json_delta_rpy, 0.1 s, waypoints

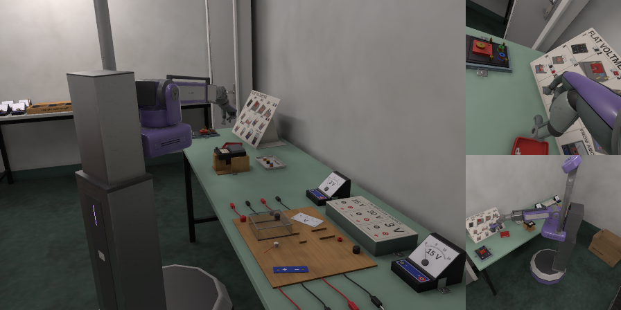R 687 261 114, 1 1 -100, 95 31 1, 28, tips 15 15 109, 16 80 111, 6 36 86, -9 31 78, -18 32 70. Base. Camera -778 -1274 606, 67 68 -31, 71 -71 -4

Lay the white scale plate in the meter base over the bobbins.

{"arm": {"position": {"x": -21.2, "y": -91.9, "z": 0.0}, "rotation": {"roll": -0.7, "pitch": 0.4, "yaw": -1.0}, "grip": 0.17, "thumb": {"thumb_x": 0.5, "thumb_y": 4.1, "thumb_z": -0.9}, "index": {"index_x": 0.9, "index_y": -5.5, "index_z": -2.9}, "middle": {"middle_x": 0.6, "middle_y": -0.5, "middle_z": -1.3}, "ring": {"ring_x": 0.0, "ring_y": -0.5, "ring_z": -2.0}, "little": {"little_x": 0.7, "little_y": -0.4, "little_z": -0.8}}, "base": {"forward": -0.6, "left": 0.2, "turn_left": 0.0}}
